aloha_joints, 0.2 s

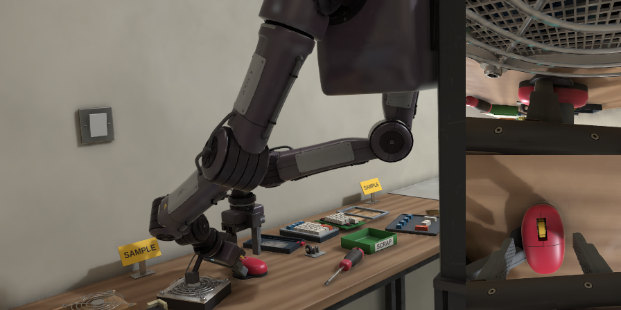R joints 6 -4 -26 75 6 -82 26, 439 -43 44, 0 0 -100, -10 -100 0, 72. L joints 21 13 -32 50 -64 -13 160, 418 3 21, -7 -72 -69, 99 -10 1, 0. Torso joints 916. Base. Camera -311 905 459, 62 -77 -13, -78 -62 -7
[0.364, 0.219, -0.560, 0.870, -1.110, -0.226, 2.797, 0.00, 0.101, -0.067, -0.457, 1.317, 0.103, -1.434, 0.456, 0.65, 0.916, 0.000, 0.000, 0.000]

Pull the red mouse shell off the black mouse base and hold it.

[0.365, 0.212, -0.572, 0.846, -1.094, -0.239, 2.790, 0.03, 0.110, -0.078, -0.446, 1.269, 0.096, -1.401, 0.451, 0.65, 0.915, 0.000, 0.000, 0.000]
